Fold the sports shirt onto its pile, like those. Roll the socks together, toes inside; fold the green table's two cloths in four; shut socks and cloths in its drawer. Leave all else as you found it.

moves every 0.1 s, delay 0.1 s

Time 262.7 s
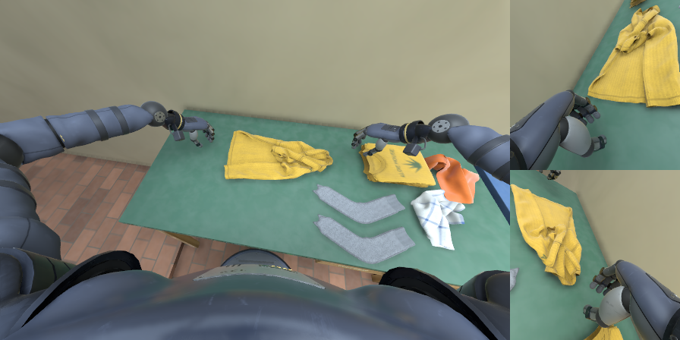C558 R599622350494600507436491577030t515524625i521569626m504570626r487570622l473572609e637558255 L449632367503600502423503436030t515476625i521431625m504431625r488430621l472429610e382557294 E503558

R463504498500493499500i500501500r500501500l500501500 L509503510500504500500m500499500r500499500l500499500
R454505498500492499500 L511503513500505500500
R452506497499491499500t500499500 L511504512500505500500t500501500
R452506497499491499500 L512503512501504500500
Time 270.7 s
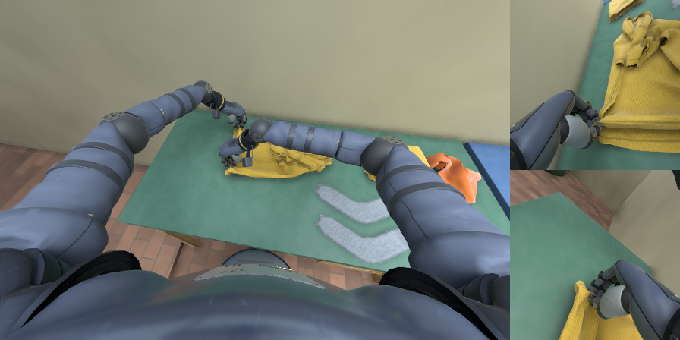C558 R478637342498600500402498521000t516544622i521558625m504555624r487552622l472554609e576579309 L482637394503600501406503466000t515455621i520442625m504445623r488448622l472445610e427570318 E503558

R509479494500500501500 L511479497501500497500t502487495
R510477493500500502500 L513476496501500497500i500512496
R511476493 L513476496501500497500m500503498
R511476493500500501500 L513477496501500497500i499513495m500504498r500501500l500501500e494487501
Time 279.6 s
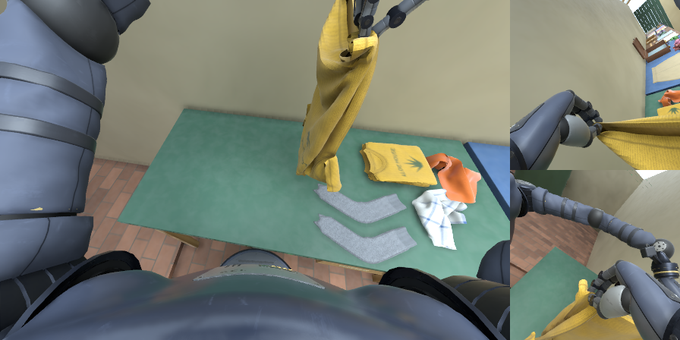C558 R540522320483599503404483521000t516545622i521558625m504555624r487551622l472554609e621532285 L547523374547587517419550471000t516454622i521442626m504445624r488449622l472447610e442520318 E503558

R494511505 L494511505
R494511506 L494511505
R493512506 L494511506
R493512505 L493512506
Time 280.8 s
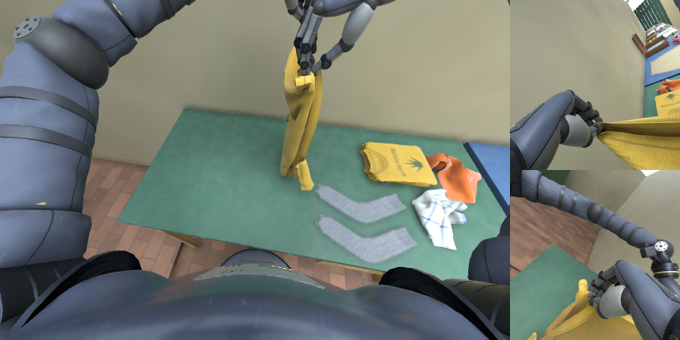C558 R525539327483599503404483521000t516545622i521558625m504555624r487551622l472554609e616538292 L532539381547587517419550471000t516454622i521442626m504445624r488449622l472447610e429532320 E503558

R482514504 L481514504
R481514504 L480515505e486508498
R480517504500501500500 L480517504499499501500
R478521504e492505508 L479521504499498502500
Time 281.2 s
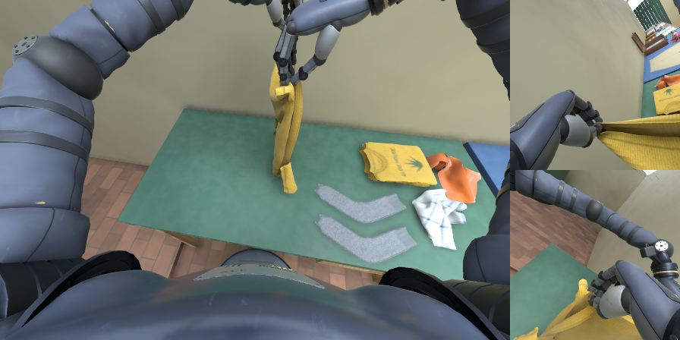C558 R517545329483599503404483521000t516545622i521558625m504555624r487551622l472554609e613540296 L524545383547587517419550471000t516454622i521442626m504445624r488449622l472447610e423536319 E503558

R477523504500501501500e491504508 L478523505499498502500
R477523505501502500500e490506509 L477523505499498503500
R477523505501502500500e488507510 L477523505499498503500
R478523504500502500500 L478523504499498503500
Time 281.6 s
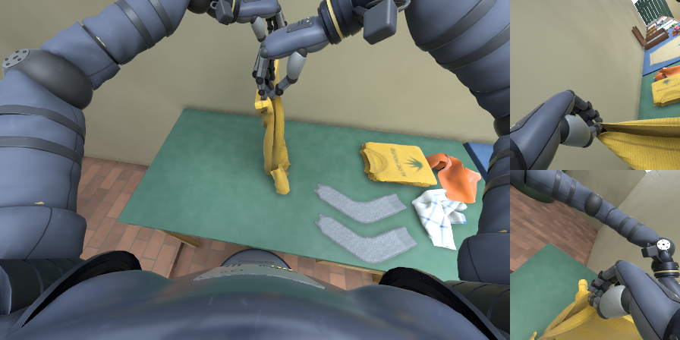C558 R508554331483598504404483523000t516545622i521558625m504555624r487551622l472554609e608542300 L514555385544588517418547468000t516454622i521442626m504445624r488449622l472447610e416540318 E503558

R478523504 L478523505499498502500
R477523504500502500500 L478522505499498502500
R477523504 L477523505498498503500
R477523504 L478523504498498503500e489505495
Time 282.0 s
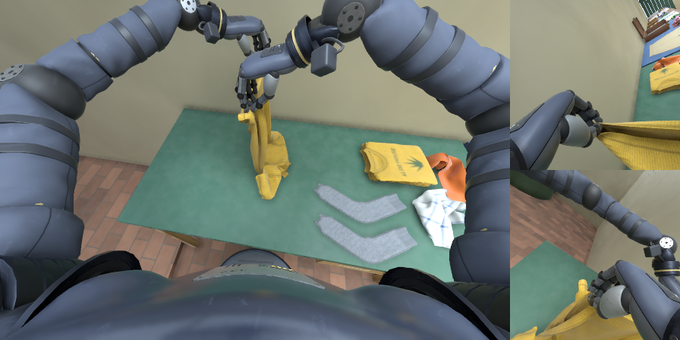C558 R498564333483599504405483525000t516545622i521558625m504555624r487551622l472554609e602545305 L504564387540590517418544464000t516454622i521442626m504445624r488449622l472447610e410545315 E503558

R477523505500502501500 L477523504499498502500
R477523505 L478523504499498502500
R478523504501502500500 L478523505499498503500
R478523504501502500500 L478522505499498503500
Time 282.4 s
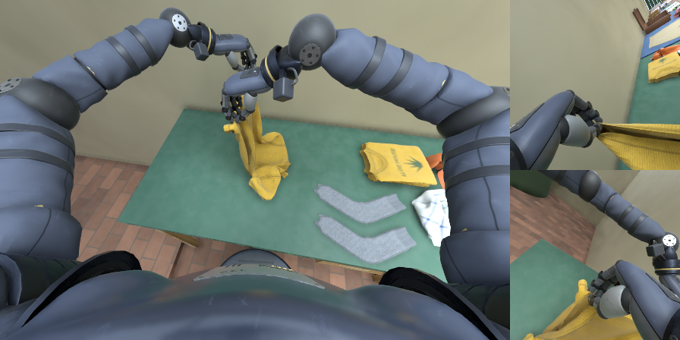C558 R488575335483598504405483527000t516545622i521558625m504555624r487551622l472554609e595549309 L495575388537592516417540461000t516454622i521442626m504445624r488449622l472447610e405549313 E503558

R477523505 L477523505499498503500
R477523504500501500500 L478523505499498502500
R477523504500502500500 L477523505499498502500
R478523504 L478523504499498502500
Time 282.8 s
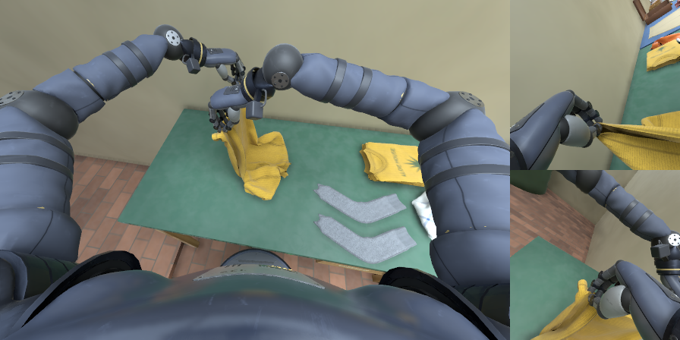C558 R478585337483599505406483529000t516545622i521558625m504555624r487551622l472554609e587554312 L485585391533593516417536458000t516454622i521442626m504445624r488449622l472447610e402553311 E503558

R479521504500502500500e481507505 L480521504499497502500e492504494
R481520503 L482520503499496502500
R482520503500501499500 L483519503500496502500
R483521503500501498500 L484521503499497502500
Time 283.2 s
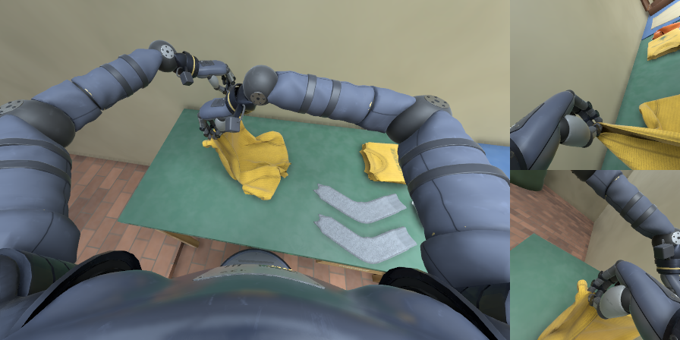C558 R469594339484599505407483531000t516545622i521558625m504555624r487551622l472554609e578557315 L476594392529594516418533454000t516454622i521442626m504445624r488449622l472447610e399556309 E503558

R482519503500501499500 L483520504499497501500
R482520503500501499500 L483520503499496501500
R482520503500502499500 L483520502500496501500
R482519503500502499500 L483520502500497501500
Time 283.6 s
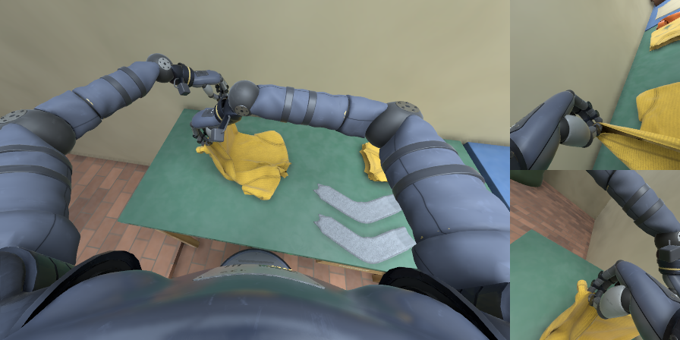C558 R462603340486599504407486533000t516545622i521558625m504555624r487551622l472554609e570561316 L469603394527595516420531449000t516454622i521442626m504445624r488449622l472447610e397560307 E503558

R482520503500501499500 L483520503499497501500
R482520503500501498500 L483520504499496502500
R482520503 L484520503499496502500e498504498
R482520503500501499500 L483520503499496501500e498504498
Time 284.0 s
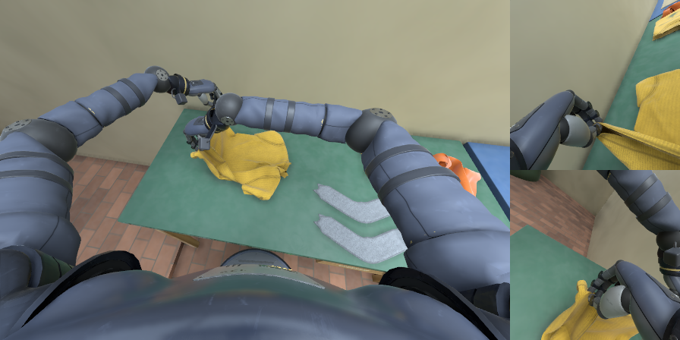C558 R454611342489599504407488535000t516545622i521558625m504555624r487551622l472554609e561565316 L461612395524596517422529445000t516454622i521442626m504445624r488449622l472447610e396564305 E503558

R482520503499502499500 L484520503499496501500
R482520503e478504498 L484520503500497501500
R482520503500501499500e478504497 L484520503500497502500
R484518503500501499500e479507496 L484519503499497502500
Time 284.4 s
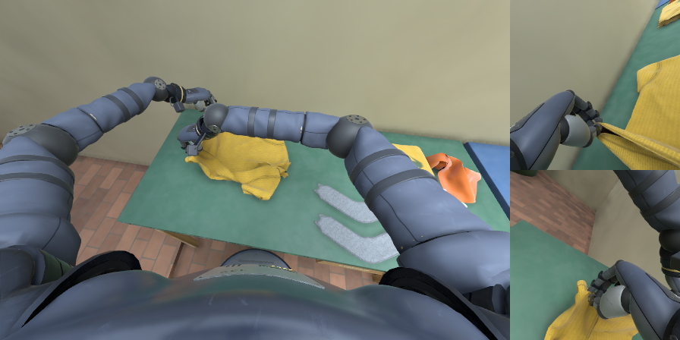C558 R446620343490599503408490537000t516545622i521558625m504555624r487551622l472554609e551569315 L454620396522596517424527441000t516454622i521443626m504445624r488449622l472447610e395566304 E503558

R490511501500501499500e486508496 L490512501499498501500
R497504500e496504498
hold
hold
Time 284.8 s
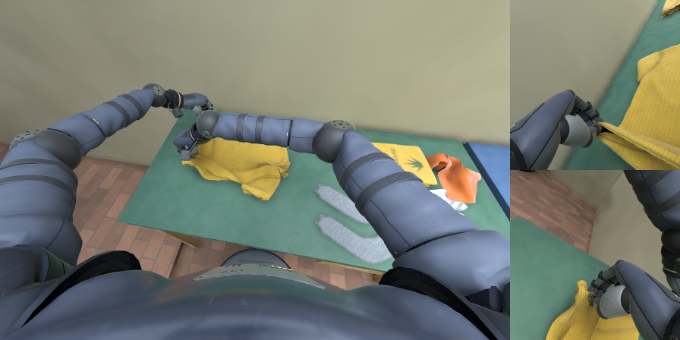C558 R442625344492600503408491538000t516545622i521558625m504555624r487551622l472554609e545571313 L450626397520597516426526438000t516454622i521443626m504445624r488449622l472447610e396568303 E503558

hold
hold
R500499501
R500499502
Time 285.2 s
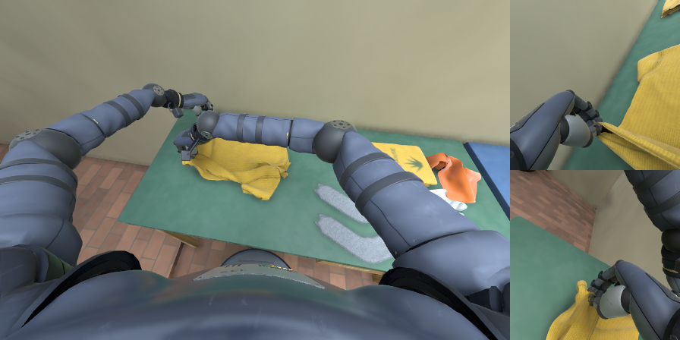C558 R442625344492600503408491538000t516545622i521558625m504555624r487551622l472554609e545571313 L450625397520597516426526438000t516454622i521443626m504445624r488449622l472447610e395568303 E503558

hold
hold
hold
R496507500501500503500 L495507500500499500500
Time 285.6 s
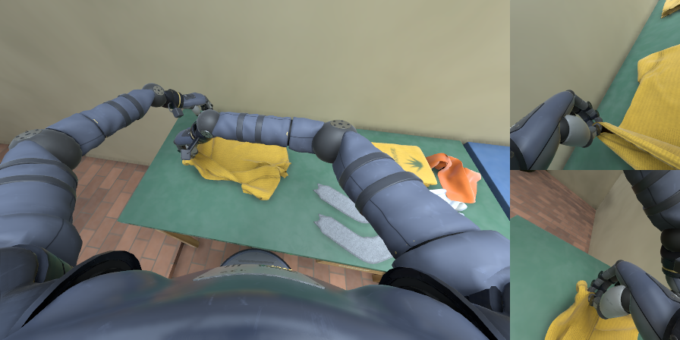C558 R442625344492600503408491538000t516545622i521558625m504555624r487551622l472554609e545571313 L450625397520597516426526438000t516454622i521443626m504445624r488449622l472447610e395568303 E503558

R492515500503501507500 L491515501500497500500
R490519500504501508500 L488519501500497500500
R490518500504501508500 L489517501500497500500
R489518500503501508500 L489517500499497501500r500501500
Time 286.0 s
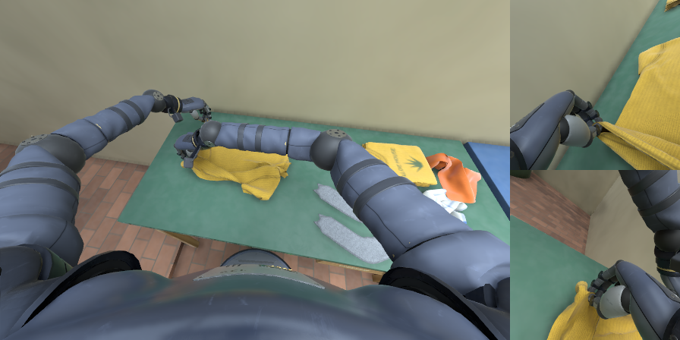C558 R438631344483598508409481538000t516545622i521558625m504555624r487551622l472554609e545576312 L446631397519597517428526436000t516454622i521443626m504445624r488449622l472447610e396571302 E503558

R490518500503502509500 L489517500499497501500
R490517500504502509500 L488517501500497501500
R490517501504501508500 L488517501500497501500
R490513500503500507500 L489514500500498500500
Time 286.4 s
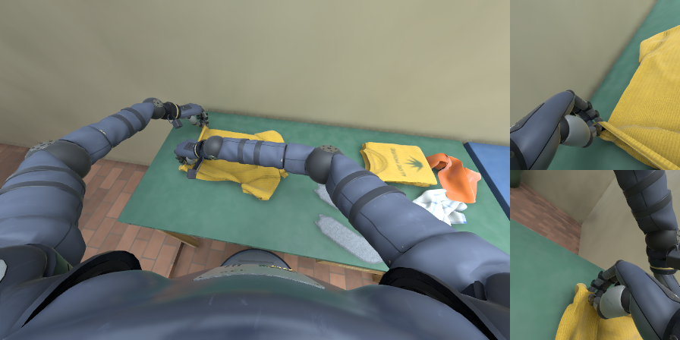C558 R433638345471595513413468539000t515545622i521558625m504555624r487551622l472554609e544585308 L441639398517597517431524432000t516454622i522443626m504445624r488450622l472447610e396574302 E503558

R491510499503500506500 L490509500500498500500
R491507499503500506500 L490507499500498500500
R492507499503500506500 L491507499500498500500
R492507499503501506500 L490508500
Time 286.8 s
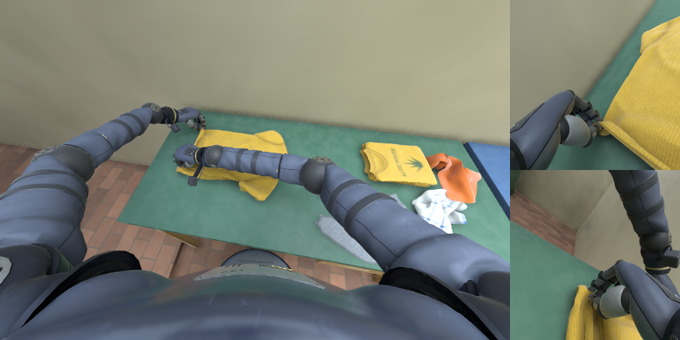C558 R429642345463591517417459537000t515545621i521558625m504555624r487551622l472554609e541591304 L436643397517597517433524430000t516454622i522443626m504445624r488450622l472447610e397577301 E503558

R492507499502501506500 L491507500500499500500
R495505499501500504500 L495504500500499500500
R499501500501500501500 L498501500
L500500500
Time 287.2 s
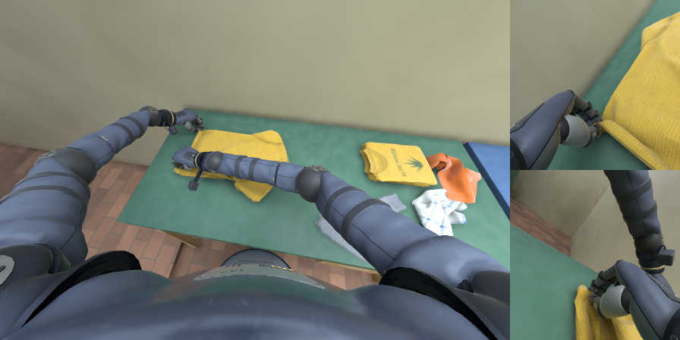C558 R426645345457588519420453536000t515545621i521558625m504555624r487551622l472554609e539596300 L433645397517597518434524429000t516454622i522443626m504445624r488450622l472447610e397579300 E503558

hold
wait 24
Rt502511496m500496499r500501500 Lt502488495i499512496r500499500
R499499500t501503499i499494498m501500500r500504500l500504500 Lt501496498i499507497m500500499r500496500l500496500
R499498500t500491502i499502499m500506501r500508499l500508500 L499500500t500510502i499498499m500494501r500492500l500493500
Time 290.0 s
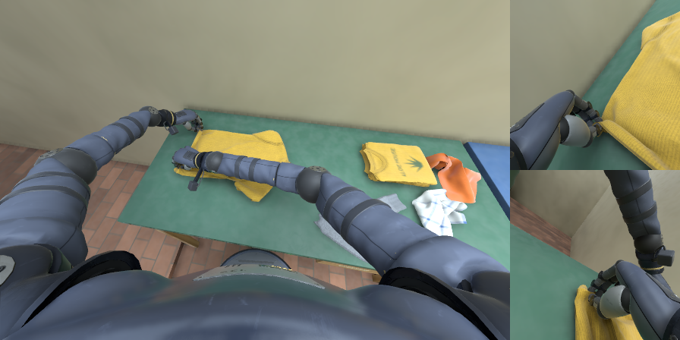C558 R426645345457588519420453536000t515545622i521558625m504555624r487552622l472554609e539596300 L433645397517597517434524429000t516455622i522443626m504445624r488449622l472447610e397579300 E503558

Rt500488503i500503500r500508500l500507500 Lt499511502m500495501r500491500
R500498500t500480503i500511500m500513501r501509499l500509500 L499499500t500521502i500489499m500487501r500487500l500488500
R500498500t500490501i500505500m500504500r500506500 Lt500510501i500495500m500496500r500494500l500494500
R500498500t500487500i500510500m500510500r500510500l501510500 Lt500512500i500489500m500490500r500490500l500489500
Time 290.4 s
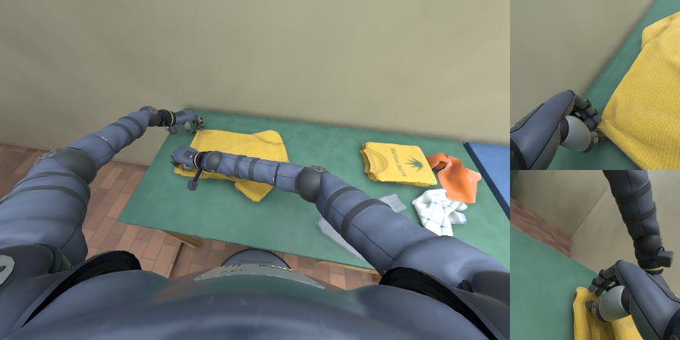C558 R426644345457588519420453536019t515531625i521564625m504565625r488561621l472563609e539596300 L433645397517597517434524429017t515469624i521437625m504436625r488437621l472437610e397579300 E503558

R500497500t500490500r500510501l501510500 L499499500t500507500i500493501m500493500r500491500l501491500
R501492500t500489500 L498494500r500492500
R502487500t500492500r500504500l500504500 L497487499e492489499
R502484499t500498500 L497484498
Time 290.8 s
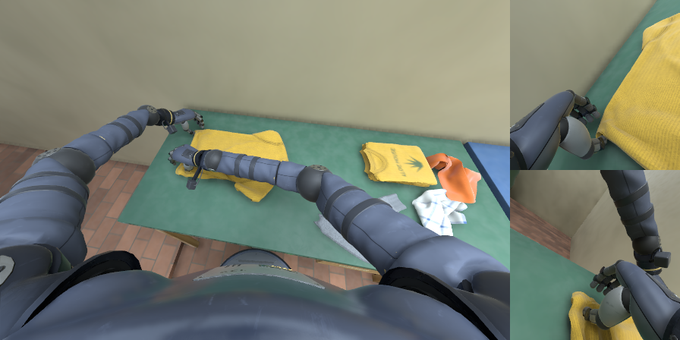C558 R426641345457588519420453536037t515520624i521571625m504572625r488572622l473574609e540595300 L432644397517597517434524429034t515478624i521429626m504428625r488428622l473427610e397578300 E503558

R502482499t500502500 L497484498
R501483499t500504500 L498485498
R505485499 L497485498
R523488496498503498500e525501504 L496488495499499501500
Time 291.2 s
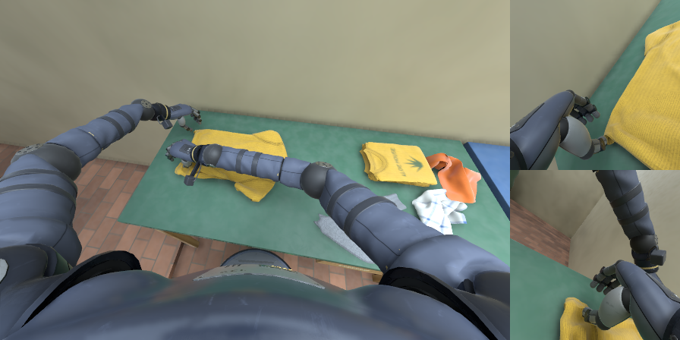C558 R427634344457588519420453536036t515520624i521571625m504572625r488573622l473574609e542594302 L431637397517597518434524429035t515478624i521429626m504428625r488427622l473426610e393574299 E503558

R543492494497506497500e542504503 L494491492
R552494493496507497500 L495493490499499501500
R553494493496507496500 L494493490499498501500
R553495492496507495500 L494493490498498501500
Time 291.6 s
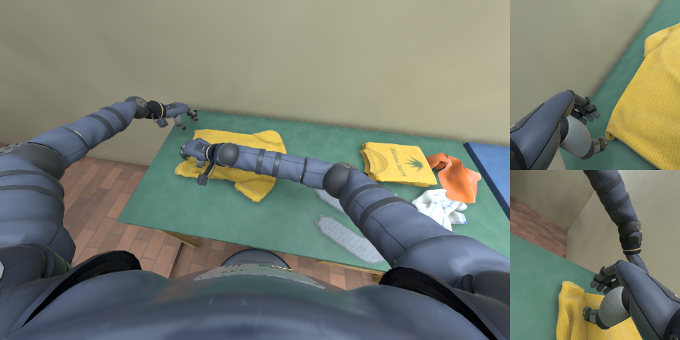C558 R444631342462591519421458545035t515521624i521571625m504572625r488573622l473575609e557596303 L429633393515597517435522428035t515478624i521429626m504428625r488427622l473426610e388570296 E503558

R552495492496508496500 L493494490498498501500
R552495493496508496500 L493494490498499501500
R553495493496507496500 L494493490499499501500
R553495493496507495500 L494493490499498501500
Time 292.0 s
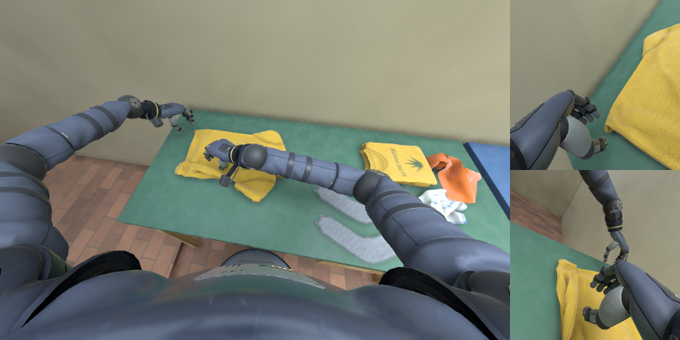C558 R467628339470594518425465556035t515521624i521571625m504572625r488573622l473575609e576598298 L425631389513598514436519425035t515478624i521429626m504428625r488427622l473426610e384567293 E503558

R553496493496507495500 L494494489498498501500
R552496493495508496500 L494494490498498501500
R553495493495508496500 L493493490498499502500
R553495493496507495500 L494493490498499502500
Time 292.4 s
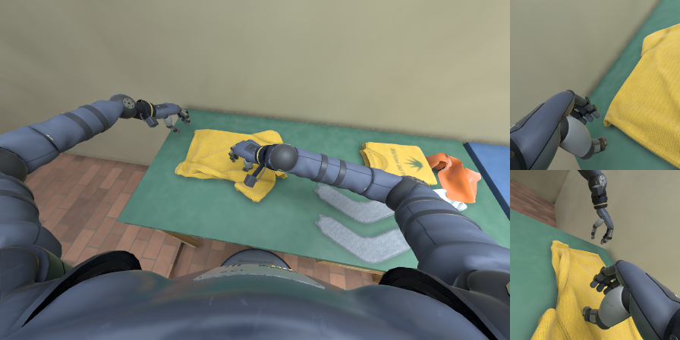C558 R490626336477596516430473566035t515521624i521571625m504572625r488573622l473575609e593595292 L423628385511599513438517423035t515478624i521429626m504428625r488427622l473426610e380563289 E503558

R553495493496507495500 L494493490499498501500
R553495493496507496500 L494494490499498501500e493490493
R552495493496508496500 L493494489498498501500
R552495493496508495500e535476477 L494493490
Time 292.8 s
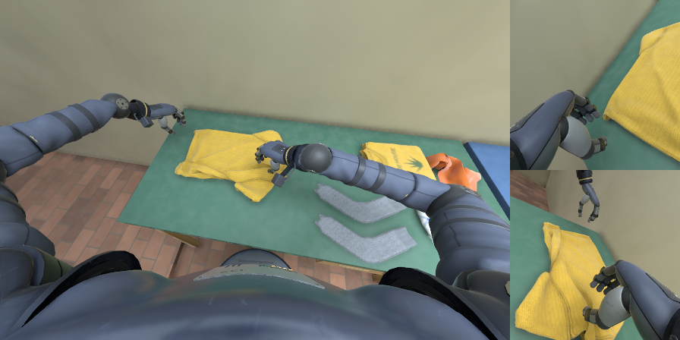C558 R513624333485598513436480574035t515521624i521571625m504572625r488573622l473575609e610589284 L420625380508599511440514421035t515478624i521429626m504428625r488427622l473426610e377560285 E503558

R552495493496507496500 L494493490498499501500
R553495494496507496500 L493493490498498501500
R553495493495507496500 L493494490498498502500
R552495493496508495500 L494494490
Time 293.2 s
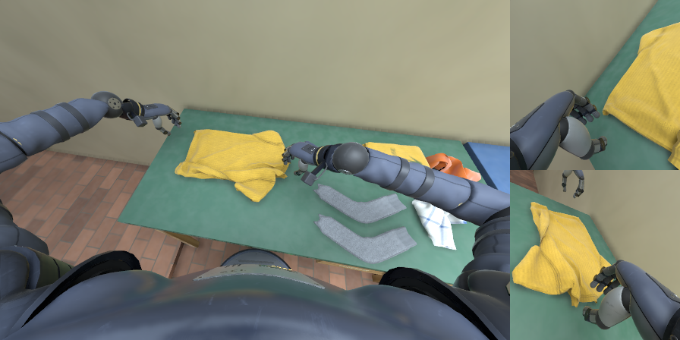C558 R535622330492599509444488582035t515521624i521571625m504572625r488573622l473575609e624579272 L417623376507599508442511419035t515478624i521429626m504428625r488427622l473426610e374557282 E503558

R548495494496507496500 L495494491499499501500
R530498496497504497500 L496496494
R511499499
hold
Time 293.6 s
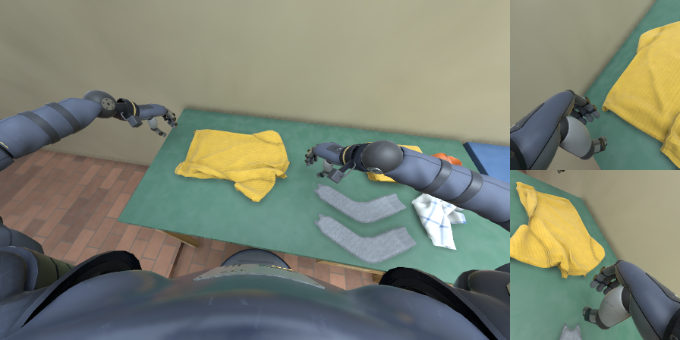C558 R552620328497600505450495587035t515521624i521571625m504572625r488573622l473575609e633569261 L415620373505600508443509419035t515478624i521429626m504428625r488427622l473426610e372555279 E503558

R500500501500500500500
hold
hold
R500500500
